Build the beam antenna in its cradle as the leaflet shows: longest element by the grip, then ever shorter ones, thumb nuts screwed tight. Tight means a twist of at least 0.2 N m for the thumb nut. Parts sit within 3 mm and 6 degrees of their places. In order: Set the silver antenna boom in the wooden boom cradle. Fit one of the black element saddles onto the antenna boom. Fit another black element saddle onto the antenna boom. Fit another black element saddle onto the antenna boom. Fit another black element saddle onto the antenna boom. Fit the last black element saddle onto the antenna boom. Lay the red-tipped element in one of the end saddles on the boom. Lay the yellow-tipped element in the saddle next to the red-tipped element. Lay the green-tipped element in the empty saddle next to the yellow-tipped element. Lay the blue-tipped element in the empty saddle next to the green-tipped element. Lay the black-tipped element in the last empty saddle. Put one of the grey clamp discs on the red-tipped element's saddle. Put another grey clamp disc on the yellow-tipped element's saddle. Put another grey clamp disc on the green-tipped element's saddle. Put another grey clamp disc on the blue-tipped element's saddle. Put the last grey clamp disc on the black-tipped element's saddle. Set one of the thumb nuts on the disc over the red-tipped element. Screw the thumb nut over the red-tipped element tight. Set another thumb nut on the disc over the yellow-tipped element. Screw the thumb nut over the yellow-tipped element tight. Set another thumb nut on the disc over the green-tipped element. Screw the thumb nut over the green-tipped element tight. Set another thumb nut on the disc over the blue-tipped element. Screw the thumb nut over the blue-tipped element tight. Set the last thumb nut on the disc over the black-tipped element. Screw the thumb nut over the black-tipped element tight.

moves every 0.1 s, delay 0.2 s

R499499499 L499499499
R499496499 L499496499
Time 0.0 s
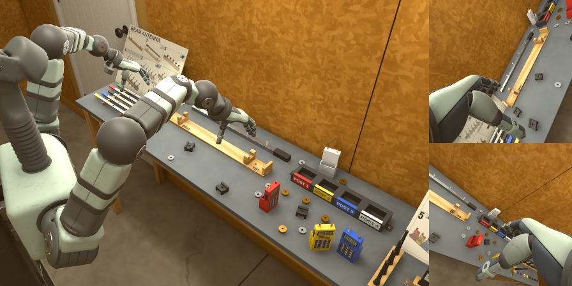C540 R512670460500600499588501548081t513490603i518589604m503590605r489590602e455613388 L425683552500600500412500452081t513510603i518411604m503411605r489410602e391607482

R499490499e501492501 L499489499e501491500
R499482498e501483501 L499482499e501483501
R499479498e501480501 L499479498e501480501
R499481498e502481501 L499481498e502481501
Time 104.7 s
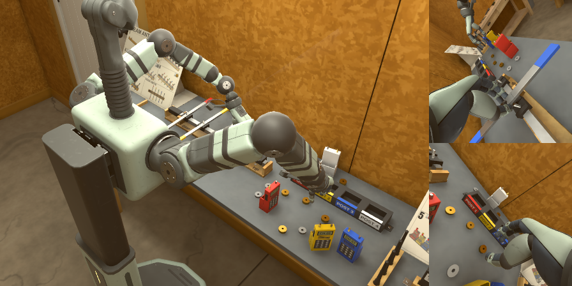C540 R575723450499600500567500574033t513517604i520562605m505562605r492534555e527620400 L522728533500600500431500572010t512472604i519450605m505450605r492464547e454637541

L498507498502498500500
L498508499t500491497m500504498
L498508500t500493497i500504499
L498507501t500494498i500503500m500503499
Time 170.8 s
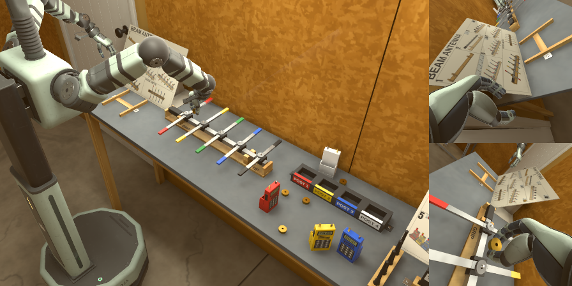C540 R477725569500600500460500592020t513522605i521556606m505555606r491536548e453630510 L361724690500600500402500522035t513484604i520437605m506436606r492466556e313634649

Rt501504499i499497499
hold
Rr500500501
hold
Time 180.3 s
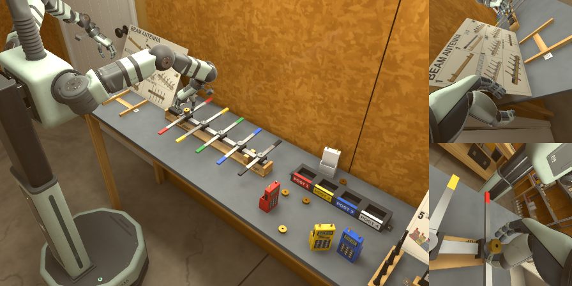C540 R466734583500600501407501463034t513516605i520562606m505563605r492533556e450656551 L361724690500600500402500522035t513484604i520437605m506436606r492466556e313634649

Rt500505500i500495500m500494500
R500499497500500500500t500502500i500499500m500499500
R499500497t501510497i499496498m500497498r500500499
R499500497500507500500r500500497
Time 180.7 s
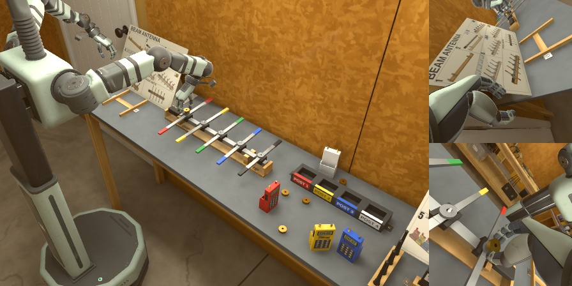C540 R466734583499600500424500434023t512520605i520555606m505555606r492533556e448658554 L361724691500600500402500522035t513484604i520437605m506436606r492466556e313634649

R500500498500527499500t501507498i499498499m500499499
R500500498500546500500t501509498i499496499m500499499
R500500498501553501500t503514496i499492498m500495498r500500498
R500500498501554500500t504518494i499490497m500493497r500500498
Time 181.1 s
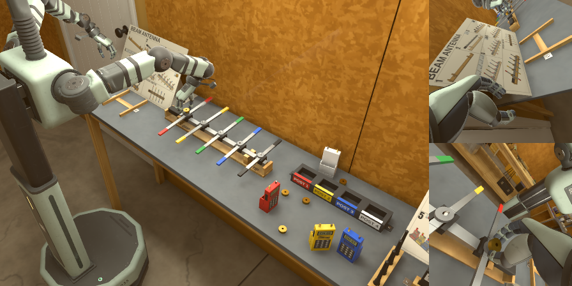C540 R466734583500600500409500458020t511522604i520555605m505555604r492534553e451655549 L361724691500600500402500522035t513484604i520437605m506436606r492466556e313634649

R499499498500554500500t505521493i499488496m500492497r500500498
R499499498500554501500t505522492i498487496m500491497r500500498
R500499499501555501500i498488496r500500498e499468478
R501499499501555500500t505520493m500493497r500500498
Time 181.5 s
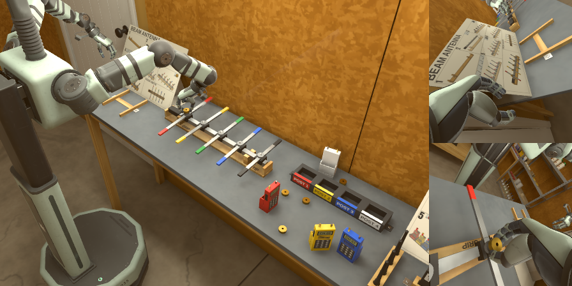C540 R466734583500600500407500537018t511524603i520554605m505554603r492534551e452642541 L361724690500600500402500522035t513484604i520437605m506436606r492466556e313634649

R500499498500554500500t505518494i498490497m499494497r500501498
R500499498500554501500t505515495i498491497m499495498
R501499498500554501500t505514496i499492498m500496499
R501499498500554500500t504513496r500501499
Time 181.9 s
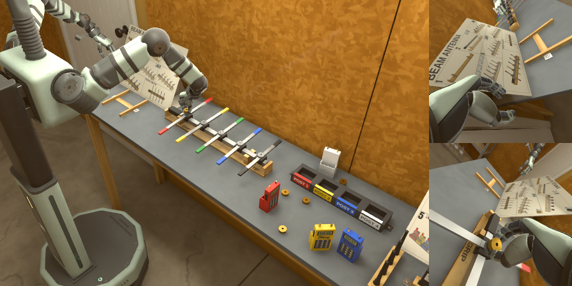C540 R466735583500600500474500597018t511524604i520555605m505553604r492534548e449630533 L361724690500600500402500522035t513484604i520437605m506436606r492466556e313634649

R500499498500553500500
R500499498500551500500t502512497
R500500499500547500500t502511497m500497498r500501499
R499500499500543500500t502510498i498492498
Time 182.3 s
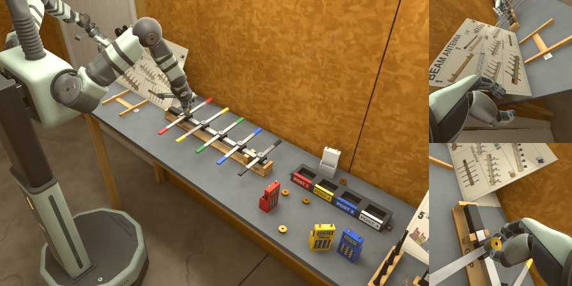C540 R467735583499600500544501590018t513524603i521555605m505554604r492535547e442622537 L361724690500600500402500522035t513484604i520437605m506436606r492466556e313634649

R499500498500543500500i498493498m500498499
R499500498500545500500t503511497
R499500498500547501500t503512496
R500501498500550501500t503515496i499490497m499494498
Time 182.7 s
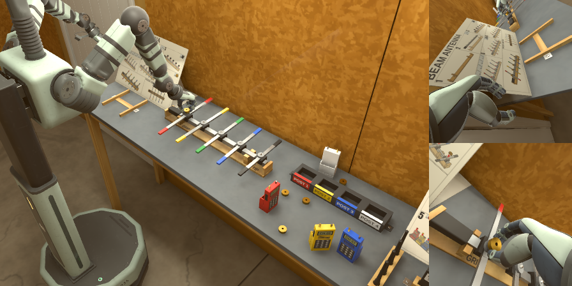C540 R467734582500600500590500543019t512523604i520555605m505554604r492536546e429621553 L361724690500600500402500522035t513484604i520437605m506436606r492466556e313634649

R500501498500553500500t503515496i499489497
R499500498500554500500t503516496
R499501498500554501500m500495499
R500501498500554502500t503515496m500496499
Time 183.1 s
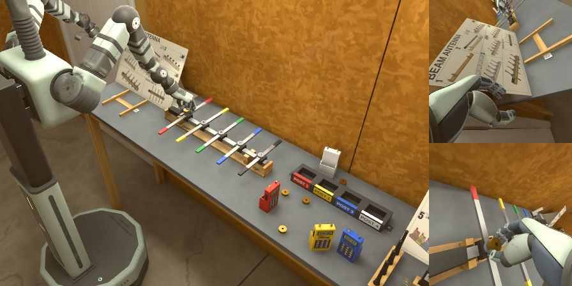C540 R467734582501600500595500469018t512523604i520554605m505552603r492536546e423628563 L361724690500600500402500522035t513484604i520437605m506436606r492466556e313634649

R500501498500555502500t504514496i498492497m500497499
R500501497500554501500t504512497i498493498m500498499
R500501497500554501500t504511497i498494498
R500501498500554502500
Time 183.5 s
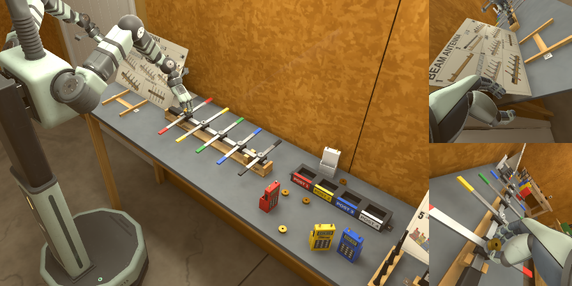C540 R466734583501600500532500405018t512522604i520554605m504552604r492536546e427641568 L361724691500600500402500522035t513484604i520437605m506436606r492466556e313634649

R500501498500548502500t502508499i499496499m500499500
R500500498501531501500t500502500i500499500m500499500
R500500497501515500500t500499500i501500500m500501500
R500501497500506501500i500501500
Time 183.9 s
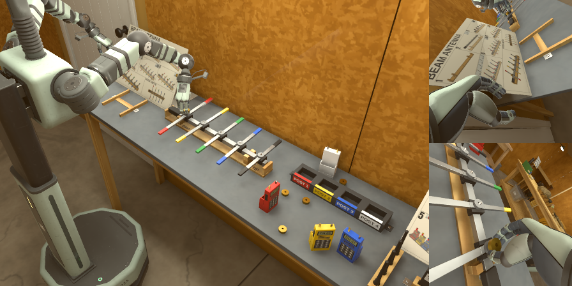C540 R466734583500600500469500405019t512522604i520554605m504553604r492536546e430654571 L361724691500600500402500522035t513484604i520437605m506436606r492466556e313634649

Rt501499500m500501500
Ri500502500m500501500
Rt501497500i500504500m500504500
Rt501494500i500507500m500508501r500499503
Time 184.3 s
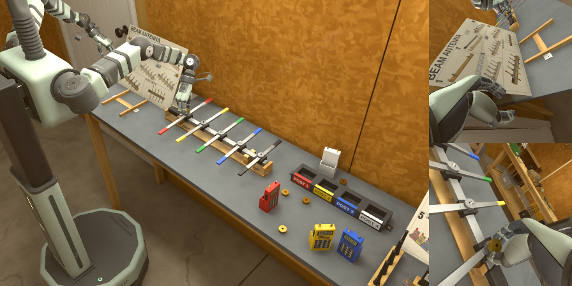C540 R466735583500600500461500408022t511520605i520555605m504554604r492536546e430656571 L361724691500600500402500522035t513484604i520437605m506436606r492466556e313634649

R500499498501499500500t501495500m500508501r500499504
R500498498501496500500t501498500i500504500m501506501r500499504
R499498497500480499500i500502500r500499505
R499499497500459499500r500499504
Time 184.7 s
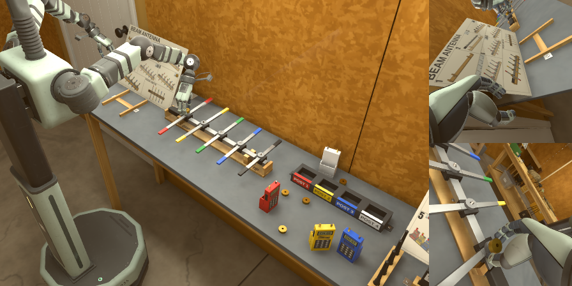C540 R466734583500600500463500407035t512515605i520562605m505562605r492535550e430655571 L361724690500600500402500522035t513484604i520437605m506436606r492466556e313634649

R499499497500448499500r500499504e492464494
R500499497500446499500
R500499498501446499500
R500500498501446500500
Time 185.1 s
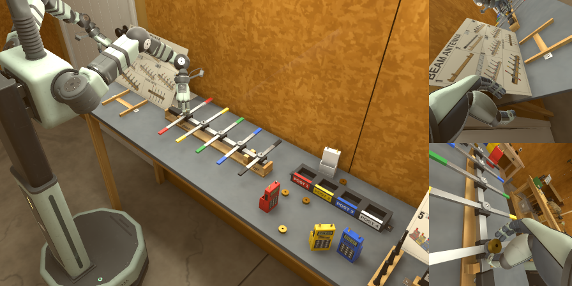C540 R466734582500600500523500403035t513515605i520563605m505563605r492534554e427641568 L361724691500600500402500522035t513484604i520437605m506436606r492466556e313634649

R501500498500447499500
R501499499500447499500
R501499500500446499500
R501499499501447499500
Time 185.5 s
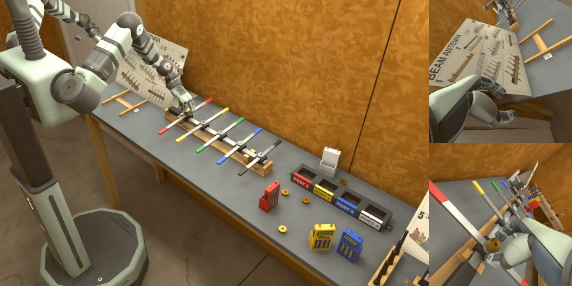C540 R467734582500600500592500461035t513515605i520563605m505563605r492534555e424628563 L361724690500600500402500522035t513484604i520437605m506436606r492466556e313634649

R501499499501449499500
R502499499501452499500
R502499499501455499500e524494470
R502499499500457499500
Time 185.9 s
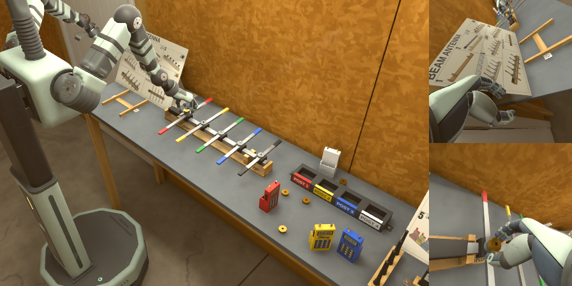C540 R466734582500600500596500529035t513515605i520563605m505563605r492534555e430621552 L361724690500600500402500522035t513484604i520437605m506436606r492466556e313634649

R501499499500457499500
R501499499500454500500
R502500499500450500500
R501500499500447500500
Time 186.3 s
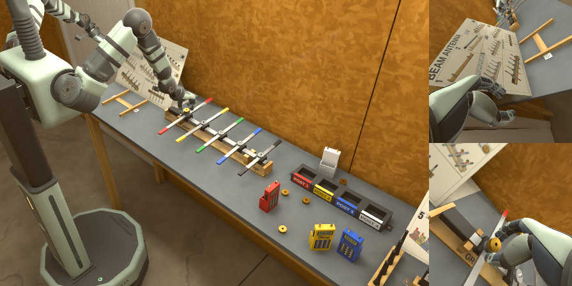C540 R466734583500600500557500582035t513515605i520563605m505563605r492534555e441622537 L361724690500600500402500522035t513484604i520437605m506436606r492466556e313634649

R500500499500445500500
R500500499500446500500
R499500499500446499500
R498500499500446499500
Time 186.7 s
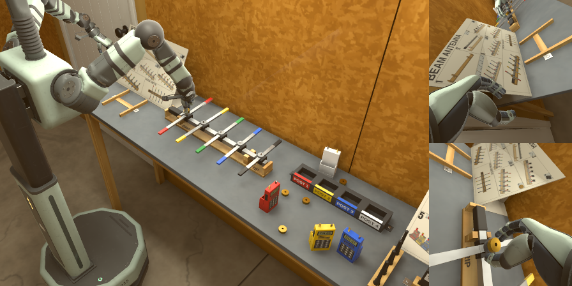C540 R466734583500600500470500595035t513515605i520563605m505563605r492534555e449630534 L361724690500600500402500522035t513484604i520437605m506436606r492466556e313634649

R498500499500446500500
R499500498500446500500
R499500498499446499500
R499500498499446499500
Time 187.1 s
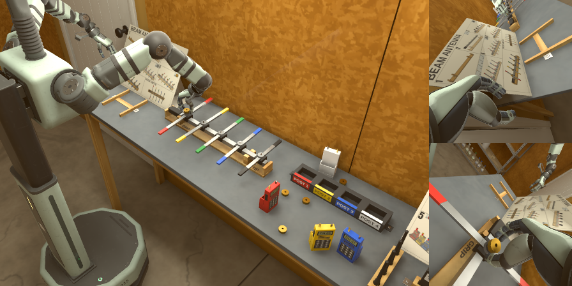C540 R466734583500600501414499551035t513515605i520563605m505563605r492534555e452643541 L361724690500600500402500522035t513484604i520437605m506436606r492466556e313634649

R499500498499447499500t500501500i500499500m500499500
R499500497499447499500t500505500i500496500m500496500
R498499497500449500500i500495500m500495500
R498499498500466500500t500505500i500495500m500495500
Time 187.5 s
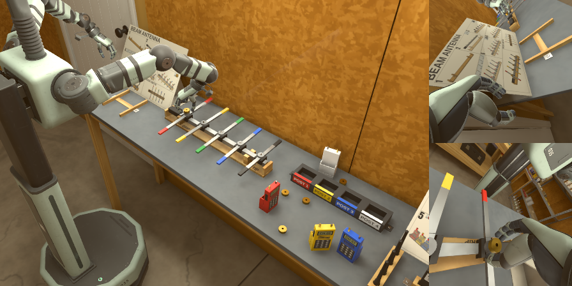C540 R466734583500600501405501470034t513516605i520563605m505563605r492534555e451657550 L361724690500600500402500522035t513484604i520437605m506436606r492466556e313634649

R499499498499487499500t500505500i500495500m500495500
Rt500504500i500496500m500496500
R499500497500500500500t500506498m500497499
Rt501517495i499493498m500493497r500500498
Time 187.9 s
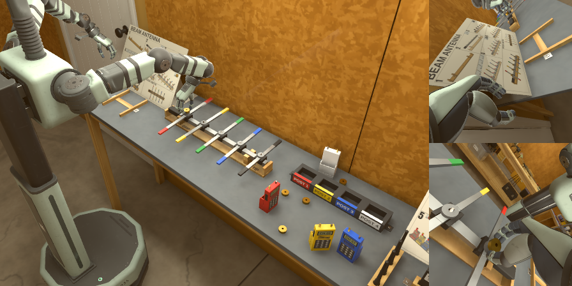C540 R466734583500600500425500434023t513521605i520557605m505557605r492534555e448659554 L361724691500600500402500522035t513484604i520437605m506436606r492466556e313634649

R499500498500502500500t503525490i498489496m499489495
R499500498500519500500t502523492i498490497m499490496r500500497
R499501498500540500500i499490497m499489496
R499501498500551501500t502521493m500490496r500500498
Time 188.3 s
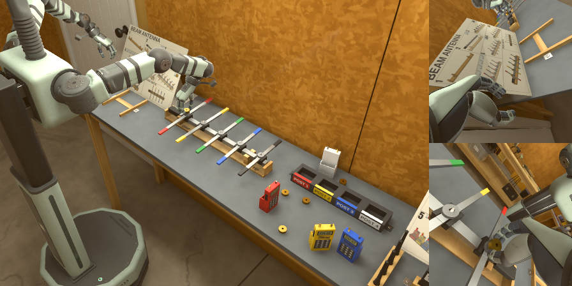C540 R466734583500600500418500443018t513524604i520555605m505555604r492534553e449659552 L361724691500600500402500522035t513484604i520437605m506436606r492466556e313634649

R498500499500554501500t502519494i499491498m500491497r500500498
R498500499500554500500t502518495i498492498m501492498r500500498
R499500499501553500500t503516495i498493498m501493498r500500498e500467483
R499500499501554500500t503514496i498494498m500494498r500500498
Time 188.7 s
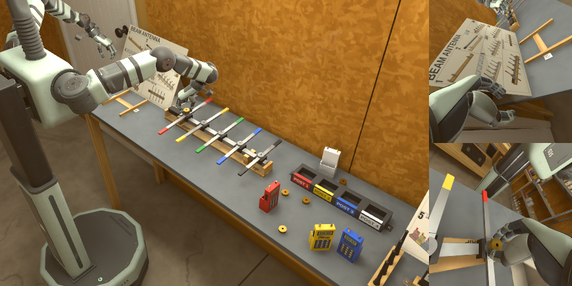C540 R466734583500600500400500509018t512524604i521554605m504554604r492534551e452648544 L361724690500600500402500522035t513484604i520437605m506436606r492466556e313634649

R500500499500554500500t503513496i499495498m500495498r500501498
R501500499500553501500t503512497i499495499
R501500499501553501500
R501500499501553500500t502513497i498493499r500501499
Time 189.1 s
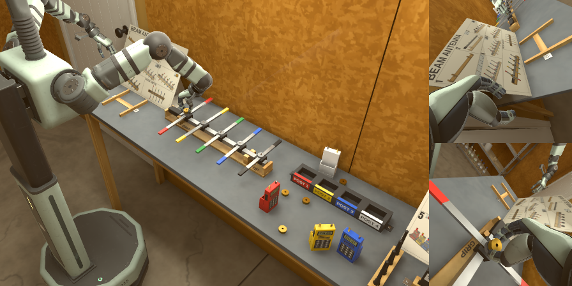C540 R466735583499600500448500586019t513523604i520555605m505555605r492535548e450634536 L361724690500600500402500522035t513484604i520437605m506436606r492466556e313634649

R501500499500553500500i498493498
R501500499500552500500
R501501499500551500500t501511497i499493498r499501499
R501501499500548500500
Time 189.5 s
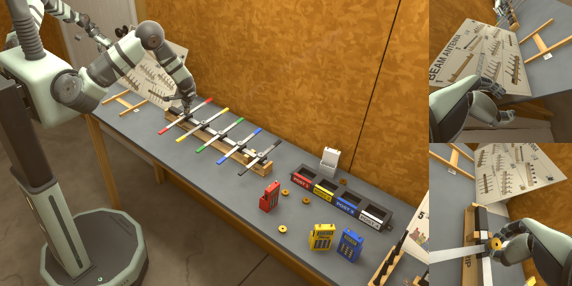C540 R466734583499600500517500599019t513524604i520556605m505555605r492535547e444624535 L361724690500600500402500522035t513484604i520437605m506436606r492466556e313634649

R501501499500546500500
R500501499500544500500
R500501499500544500500
R500501499500544500500
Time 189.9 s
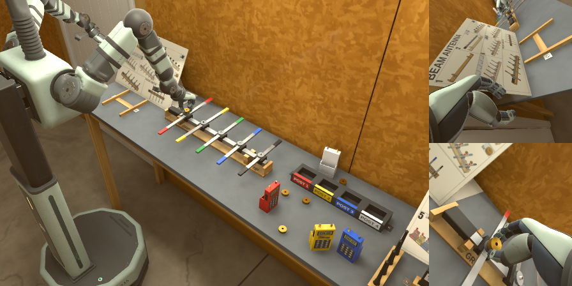C540 R467735582499600500583500556018t512524604i520556605m505554605r491536547e432620549 L361724690500600500402500522035t513484604i520437605m506436606r492466556e313634649

R500501499500548500500t503511497m500497499
R500501499500552501500
R500501499500554501500
R500501498499554501500
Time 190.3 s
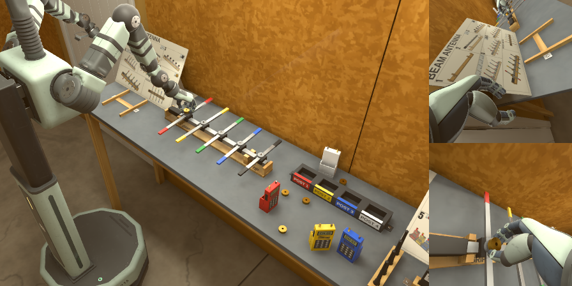C540 R467734582500600500600500497019t512523604i520555605m505554605r491536547e423625561 L361724691500600500402500522035t513484604i520437605m506436606r492466556e313634649

R500501498499555501500
R500501498500555501500
R500501498500555501500
R500501498500554501500
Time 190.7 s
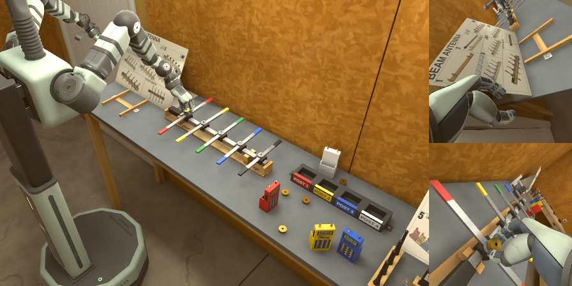C540 R466734583500600500566500425019t512523604i520555605m505554605r491536547e424635567 L361724691500600500402500522035t513484604i520437605m506436606r492466556e313634649

R500501498500554501500
R500501498500553501500t504510498i499496499m500498500
R500501498500539501500t502504500i500498500m500499500
R500501498501521501500t501500500i500501500m500501500
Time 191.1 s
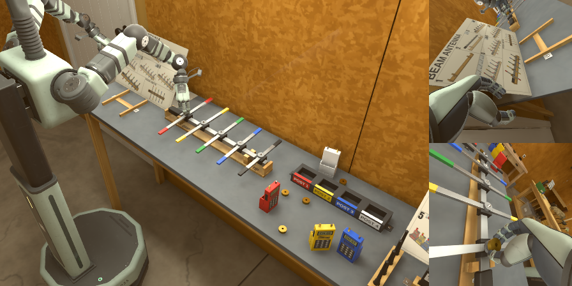C540 R466734583501600500489500401019t511523604i520555605m505553604r491536547e429651571 L361724691500600500402500522035t513484604i520437605m506436606r492466556e313634649

R500501498501509501500t500499500
Ri500501500
Rt501500500i500502500m500501500
Rt501498500i500503500m500503500
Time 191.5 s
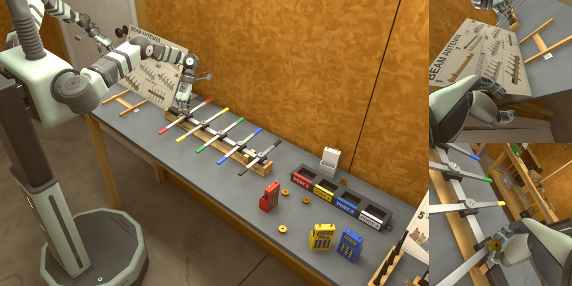C540 R466735583500600500461500408022t511520605i520556605m505555605r491536547e430656571 L361724690500600500402500522035t513484604i520437605m506436606r492466556e313634649

Rt501494500i500506500m500508500r500499502
Rt501494500i500506500m500508500r500498505
Rt501496500r501498505
R500499498500499500500r501499505
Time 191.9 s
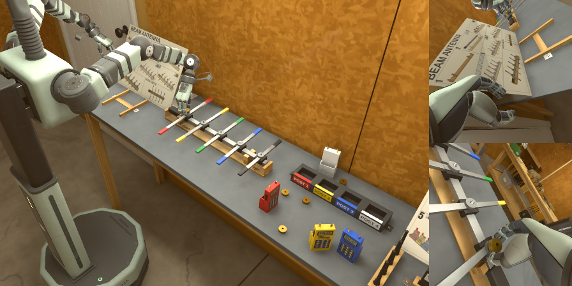C540 R466735583500600500461500408032t512516605i520561605m505561605r491535549e430656571 L361724690500600500402500522035t513484604i520437605m506436606r492466556e313634649

R500499498500496500500i500501500r500500504
R499499497501478500500r500500503
R499499497501457500500r500500502
R499499497500448500500
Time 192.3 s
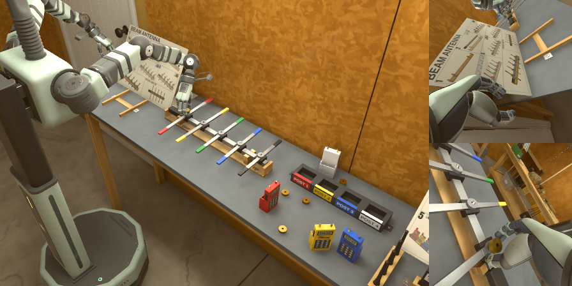C540 R467735583500600500484500401036t513514605i520563605m505564605r492534554e429653571 L361724691500600500402500522035t513484604i520437605m506436606r492466556e313634649

R499499497500445499500e489464494
R500499498501446499500
R500499498501446499500
R501500499501446499500
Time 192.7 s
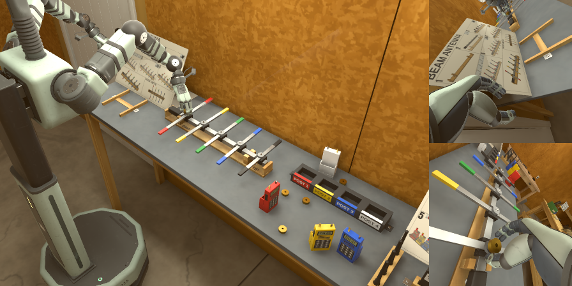C540 R466734583499600500563500422036t513514605i520563605m505564605r492534555e425637567 L361724690500600500402500522035t513484604i520437605m506436606r492466556e313634649

R501500499500447499500
R501499499500447499500
R501499499501446500500
R501499499501450500500
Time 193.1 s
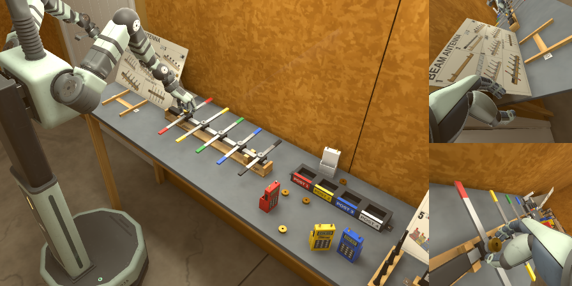C540 R466735583499600499600501494036t513514605i520563605m505564605r492534555e423626561 L361724691500600500402500522035t513484604i520437605m506436606r492466556e313634649

R502499499501453499500
R502499499501455499500e527495469
R502499499501456499500
R502499499500456500500
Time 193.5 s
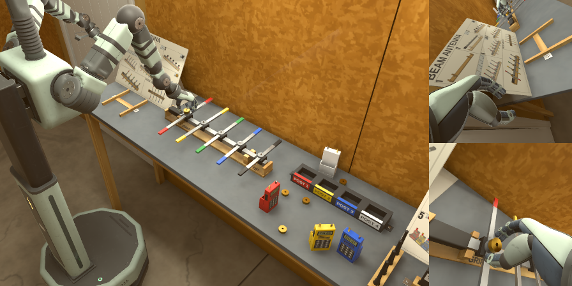C540 R466735583499600500584501555036t513514605i520563605m505564605r492534555e432620549 L361724690500600500402500522035t513484604i520437605m506436606r492466556e313634649

R501499499500453500500
R501499500501449500500
R501500499501447500500
R500501499500445500500
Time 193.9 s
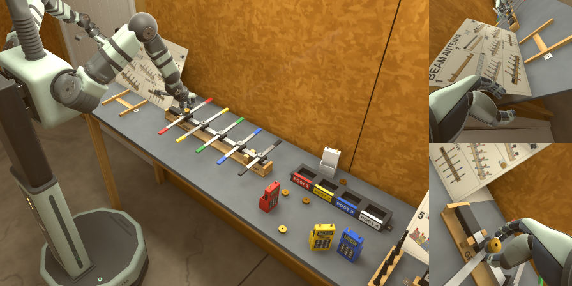C540 R466734583500600500528500596036t513514605i520563605m505564605r492534555e444624535 L361724690500600500402500522035t513484604i520437605m506436606r492466556e313634649

R499500499500445499500
R499500499500445499500
R499500498500445500500
R498500498500446500500
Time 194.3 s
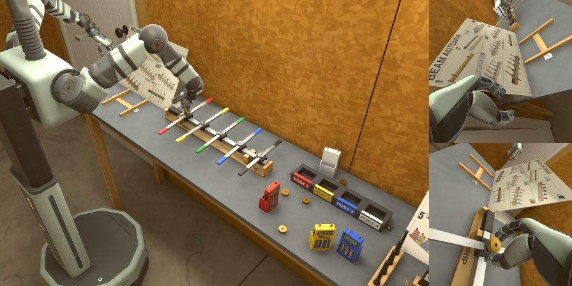C540 R466734584500600500438500579036t513514605i520563605m505564605r492534555e450634536 L361724690500600500402500522035t513484604i520437605m506436606r492466556e313634649

R498500498500446500500
R498500498500446500500
R499500498499447499500
R499500498499447499500t500502500i500499500m500499500
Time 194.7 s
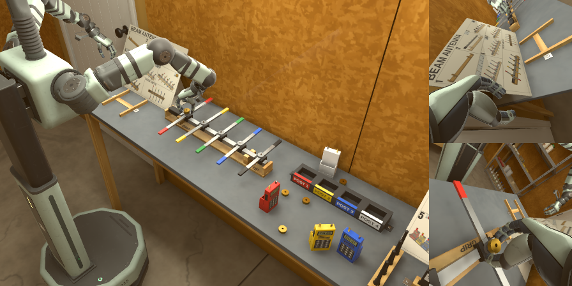C540 R466735583499600501400499506036t513514605i520563605m505564605r492534555e453649543 L361724690500600500402500522035t513484604i520437605m506436606r492466556e313634649

R499499498500446499500t500505500i500495500m500496500
R499499497500448499500t500505500m500492500
R499499498499467500500t500505500i500495500m500496500
R498500498499489500500t500505500i500495500m500496500
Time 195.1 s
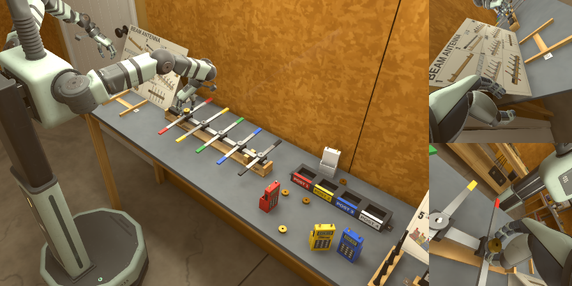C540 R466734584500600501425500434027t513519605i520559605m505558605r492534555e449660553 L361724690500600500402500522035t513484604i520437605m506436606r492466556e313634649

R499500497t500504500i500496500m500496500
Rt500502499i500499500m500499500
R500500498500504500500t501510498i499496499m500497499r500500499
R499500498500522500500t502516496i499493498m500494498r500500497
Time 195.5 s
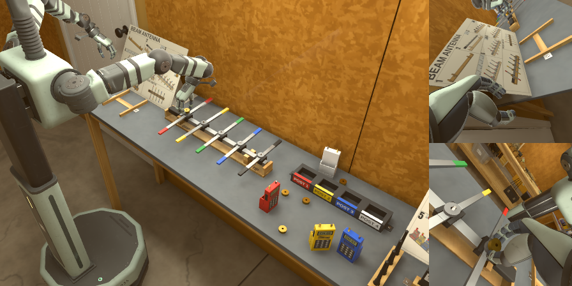C540 R466735583499600500427500431022t512521605i520556606m505556605r492534555e448661554 L361724690500600500402500522035t513484604i520437605m506436606r492466556e313634649

R499500497500543500500t502515496
R499500497501552500500i499492498m499494498
R499500498501554500500i499493498r500500498
R499500498500555500500t503514495r500500498
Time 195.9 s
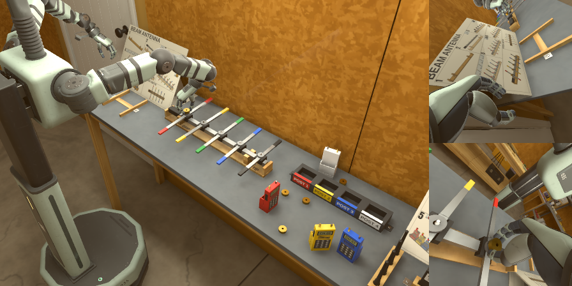C540 R466735583500600500401500489019t512523604i520555605m505556605r492534552e452656548 L361724690500600500402500522035t513484604i520437605m506436606r492466556e313634649

R499499499500555501500t503515495i498492497m500493497r500500498
R499499499501555501500t503517495i498490497m500492497r500500498e497465482
R500499499501554500500
R501499499500554500500t503518495r500501498
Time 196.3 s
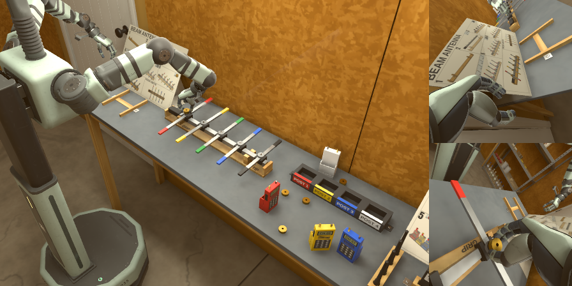C540 R466735583500600500426500567019t512523604i520555605m505554604r492534550e451641541 L361724690500600500402500522035t513484604i520437605m506436606r492466556e313634649

R501499499500554500500
R501499499500554500500t503516495r500501498
R501499499501554500500
R501500499501553500500t502514496i498490498m500493498r500501499
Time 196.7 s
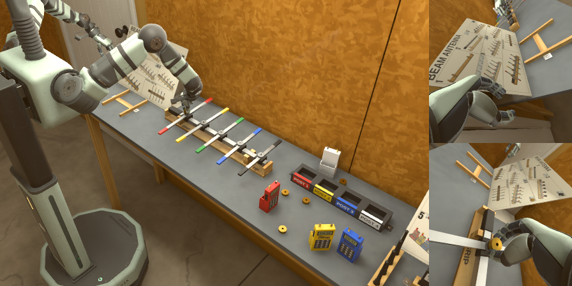C540 R466735583499600499500501600018t513524604i520556605m505555604r492535548e447628535 L361724690500600500402500522035t513484604i520437605m506436606r492466556e313634649

R501500498500552500500i498491498m500494498
R501499498500549500500t502513496
R501500498500545500500t501511498i499492498m501496499
R500500499500545500500t501508498m501498499
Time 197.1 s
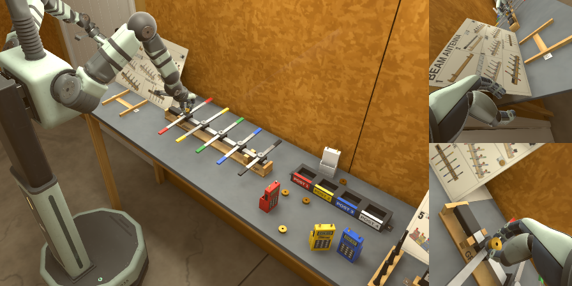C540 R467735583500600500563501578018t513524604i520556606m504554604r492536547e438621543 L361724690500600500402500522035t513484604i520437605m506436606r492466556e313634649

R500500499500545500500
R500501498500546500500t503509498i499494498
R500501498500550501500t503508498
R500501498500554501500
